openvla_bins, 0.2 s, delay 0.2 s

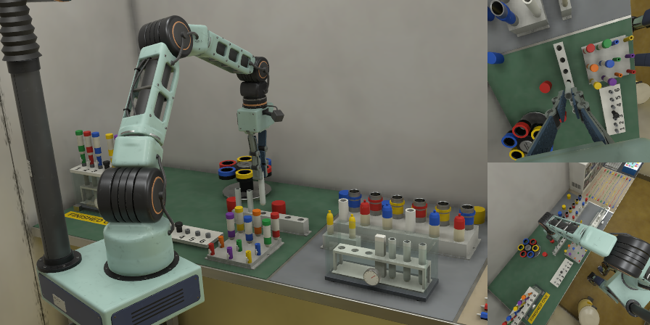R 44 22 1823, 8 94 32, -52 31 -80, 15. Base. Camera 1640, -7 -94 -32

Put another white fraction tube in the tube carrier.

141 116 102 128 128 128 23 128 128 128
